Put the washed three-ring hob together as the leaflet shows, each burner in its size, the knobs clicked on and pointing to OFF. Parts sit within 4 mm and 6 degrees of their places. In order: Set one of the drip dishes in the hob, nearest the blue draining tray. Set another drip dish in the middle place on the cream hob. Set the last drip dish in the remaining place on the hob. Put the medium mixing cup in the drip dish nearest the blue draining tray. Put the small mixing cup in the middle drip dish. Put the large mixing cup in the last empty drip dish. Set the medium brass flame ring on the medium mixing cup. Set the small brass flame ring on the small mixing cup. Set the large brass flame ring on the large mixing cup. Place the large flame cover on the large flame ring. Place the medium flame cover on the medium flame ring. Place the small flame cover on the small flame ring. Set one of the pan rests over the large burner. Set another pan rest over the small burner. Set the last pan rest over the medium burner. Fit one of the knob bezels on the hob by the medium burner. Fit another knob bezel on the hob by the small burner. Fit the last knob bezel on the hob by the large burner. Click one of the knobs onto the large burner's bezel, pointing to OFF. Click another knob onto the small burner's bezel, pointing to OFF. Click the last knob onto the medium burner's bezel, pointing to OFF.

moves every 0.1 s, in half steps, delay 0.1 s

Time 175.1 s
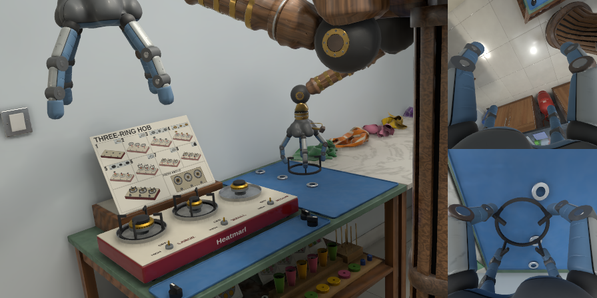C515 R572640717500600500400500510139t500420679i579500679m499578679r421500679e661521687 L453520431500600500551500586195t500610679i610500679m500390679r390500679e474465530

R430464427
R430464427
R430464427e445494514
R432464426e439490515
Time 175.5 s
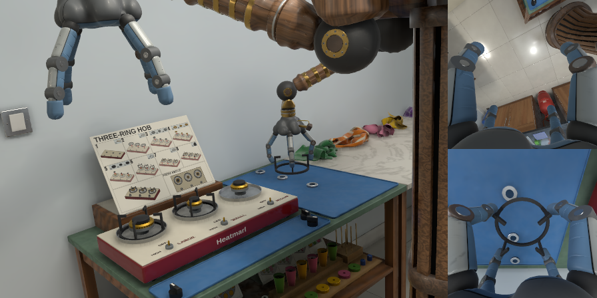C515 R557633701500600500400500510139t500420679i580500679m500578679r421500679e651519690 L453520431500600500551500586195t500610679i610500679m500390679r390500679e474465530

R429464426e433496512
R430464427e431494511
R430464427e430492510
R430466427e427498507
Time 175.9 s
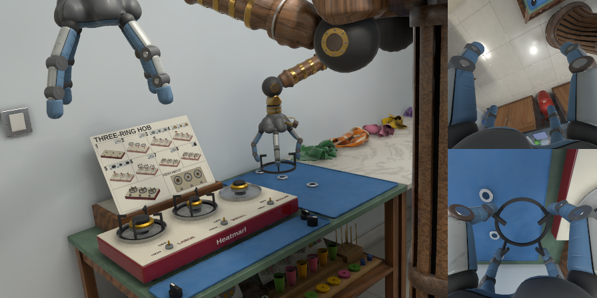C515 R541626685500600500400500510139t500420679i580500679m500578679r421500679e638516693 L453520431500600500551500586195t500610679i610500679m500390679r390500679e474464530

R430462427e424494505
R430466427e416496501
R430472425e412502497
R427478425e410508493
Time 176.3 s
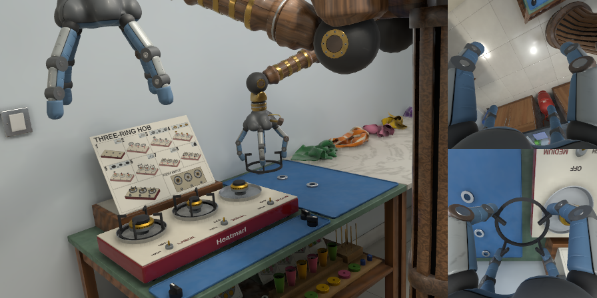C515 R526619670500600500400500510139t500420679i580500679m500578679r421500679e622515694 L453520431500600500551500586195t500610679i610500679m500390679r390500679e474465530

R429486426e408510489
R436496432e413514486
R444506442e425516485
R457528455i483498499r515499499
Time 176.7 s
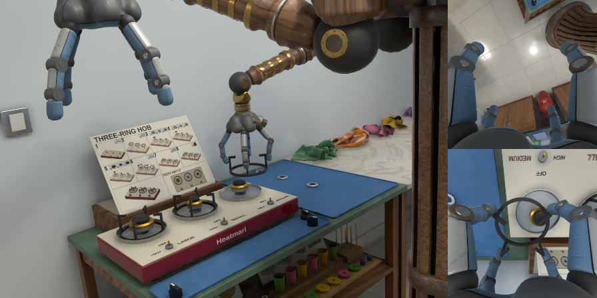C515 R510616654501600500400501510139t500420679i580500679m500578679r421500679e603516692 L453521431500600500551500586195t500610679i610500679m500390679r390500679e474464530

R471546466
R483550476
R492544488
R498524493
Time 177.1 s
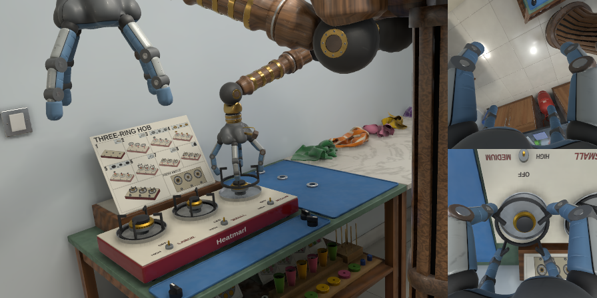C515 R502625646501600500400501510139t500420679i580499679m500578679r421500679e592523689 L453521431500600500551500586195t500610679i610500679m500390679r390500679e474464530

R501506498
hold
hold
hold
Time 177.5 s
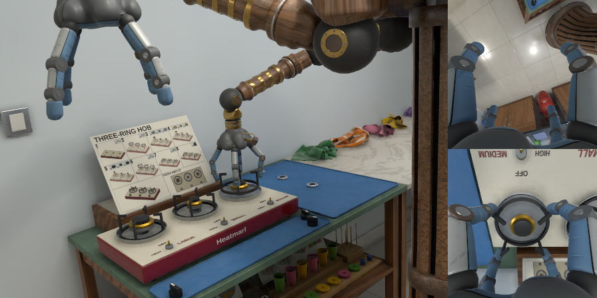C515 R502629646500600500400500510138t500420679i580499679m500578679r421500679e592526688 L453520431500600500551500586195t500610679i610500679m500390679r390500679e474464530

hold
hold
hold
R503496500
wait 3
R503500500
R503506500i483499499r515498500
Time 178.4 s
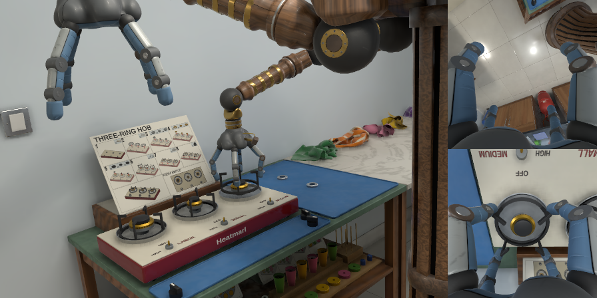C515 R502629646500600500400500510138t500420679i580499679m500578679r421500679e592526688 L453521431500600500551500586195t500610679i610500679m500390679r390500679e474464530

R504514498e494506498
R503520497e488508495
R501518498
R501514498
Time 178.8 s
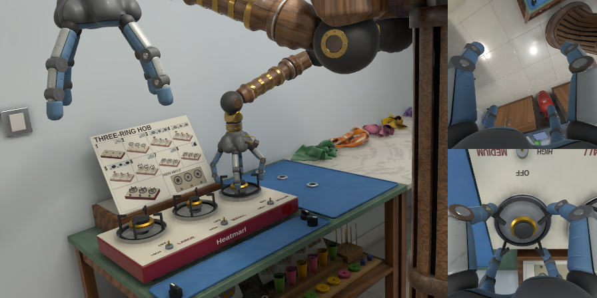C515 R502632646500600500400500510138t500420679i579499679m500578679r421499679e591527688 L453521431500600500551500586195t500610679i610500679m500390679r390500679e474464530

hold
hold
hold
hold
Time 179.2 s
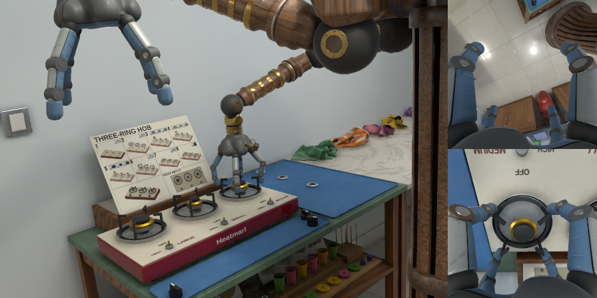C515 R502634646500600500400500510138t500420679i579499679m500578679r421499679e591528687 L453521431500600500551500586195t500610679i610500679m500390679r390500679e474464530

hold
R501500498t500509501i488499501m500488500r510499500
Rt500499502i509499502m500499502r490499502
Rt500486503i533500498m500516503r466500497
Rt500475500i549501490m501523501r450501490
Rt500476498i554501479m501528498r447501479
Ri530501485m500519497r465501481
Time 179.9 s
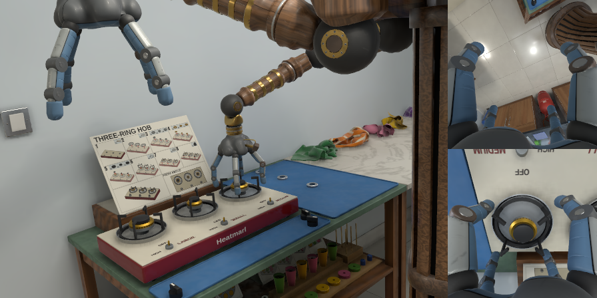C515 R502634646500600500400500510165t500406682i608499679m500591682r392499678e591528687 L453521431500600500551500586195t500610679i610500679m500390679r390500679e474464530

Rt500494498i516500489r482500487
Rt500499500i510500492r491500493
Rt500497499
Rt500499500
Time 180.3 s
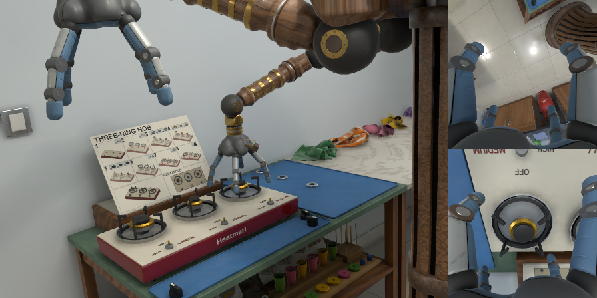C515 R502635646500600500400500510195t500391679i641500662m500609679r357500660e591528687 L453521431500600500551500586195t500610679i610500679m500390679r390500679e474464530

R503492500t500508500m500495500
R503484500t500513500m500489499
R503476500t500512500m500489499
R503470503t500508499m500490499
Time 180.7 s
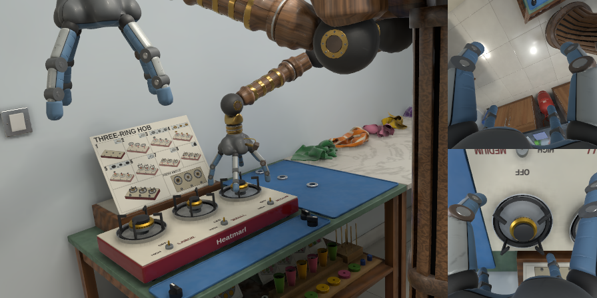C515 R502633646500600500400500510186t500398679i646500657m500604680r354500658e592528688 L453521431500600500551500586195t500610679i610500679m500390679r390500679e474464530

R508466506t500505500m500489500
R512464510t500504500m500488500
R516466515t500505500m500488500e515476507
R521472522t500507500m500488500
